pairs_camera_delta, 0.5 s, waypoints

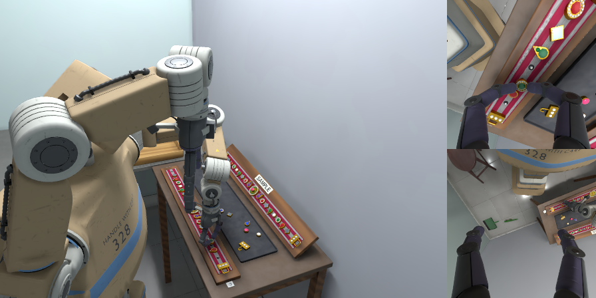R -60 66 716, -2 87 48, 4 -48 87, 126, tips 0 -74 146, 0 74 147. L -45 330 1278, -2 87 49, 54 -41 74, 15, tips 0 16 130, 0 -15 131. Base. Camera 947, 2 -87 -49

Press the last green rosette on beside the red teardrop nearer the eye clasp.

R: position x=+0 y=+0 z=+0 | L: position x=+0 y=+5 z=+3 rotation rx=+0.0 ry=-0.1 rz=+0.0 grip=-15 thumb thumb_x=+0 thumb_y=-9 thumb_z=-6 index index_x=+0 index_y=+14 index_z=-8 | base forward=+0 left=+0 turn_left=+0.0
